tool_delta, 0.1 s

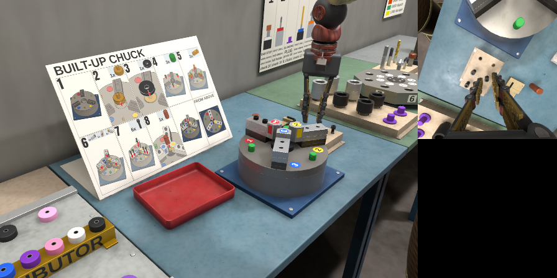R 298 418 934, 0 100 0, -97 0 26, 24. Camera 507, 0 47 88, 100 -1 0

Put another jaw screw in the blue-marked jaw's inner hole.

R500500504500500501500
